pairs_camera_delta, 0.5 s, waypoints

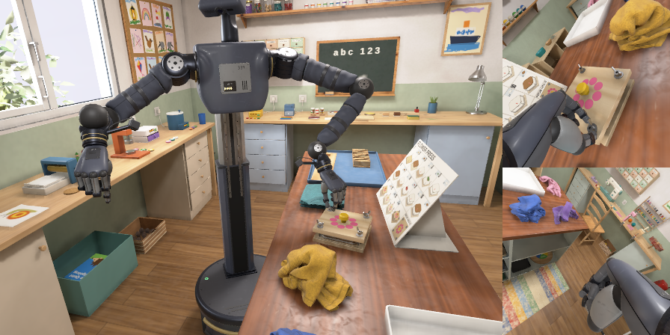R -376 80 819, 4 94 34, 23 32 -92, 0, tips 21 44 80, 17 48 125, 6 43 74, -10 40 66, -22 39 60. L 302 148 1197, 5 94 34, -47 -28 84, 7, tips 16 -31 124, 16 -63 125, 6 -43 74, -10 -40 66, -21 -39 59. Base. Camera 629, -5 -94 -34

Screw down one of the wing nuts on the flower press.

R: position x=+0 y=+1 z=+0 rotation rx=+0.1 ry=+0.0 rz=+0.0 thumb thumb_x=+0 thumb_y=+0 thumb_z=+0 index index_x=+0 index_y=+0 index_z=+0 middle middle_x=+0 middle_y=+0 middle_z=+0 ring ring_x=+0 ring_y=-1 ring_z=+1 little little_x=+0 little_y=+0 little_z=+0 | L: position x=-1 y=-1 z=+0 rotation rx=+2.7 ry=+62.1 rz=+22.3 grip=-7 thumb thumb_x=+0 thumb_y=-7 thumb_z=-2 index index_x=+0 index_y=+6 index_z=-1 middle middle_x=+0 middle_y=+0 middle_z=-6 ring ring_x=+0 ring_y=+0 ring_z=-5 little little_x=+1 little_y=+0 little_z=-4
